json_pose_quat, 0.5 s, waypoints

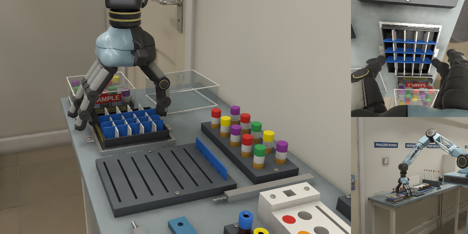R 647 198 48, -2 1 -100, -100 4 2, 121, tips 0 -75 176, 30 100 174, 0 70 179, -30 105 172. Camera 439 -536 370, 36 84 -41, 92 -39 1
{"arm": {"position": [0.647, 0.198, 0.048], "rotation": [0.002, 0.692, -0.722, -0.008], "gripper": 0.121, "thumb": [0.000, -0.075, 0.176], "index": [0.030, 0.100, 0.174], "middle": [0.000, 0.070, 0.179], "ring": [-0.030, 0.105, 0.172]}}

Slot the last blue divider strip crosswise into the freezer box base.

{"arm": {"position": [0.648, 0.197, 0.059], "gripper": 0.131, "thumb": [0.000, -0.080, 0.176], "index": [0.030, 0.121, 0.160], "middle": [0.000, 0.075, 0.179], "ring": [-0.030, 0.122, 0.159]}}
